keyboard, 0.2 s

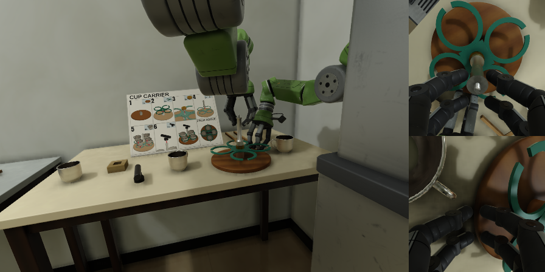R 193 258 739, -33 89 -31, -64 -46 -62, 7, tips 18 -12 146, 18 12 147, -18 12 147, -18 -11 147. L 121 135 674, 0 100 0, -85 0 52, 20, tips 19 18 147, 18 -18 147, -18 -18 147, -18 18 146. Base. Camera 1080, -2 26 97, 100 8 0

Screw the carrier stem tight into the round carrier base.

R> x7 L> a8 f1 w2 q24 x1
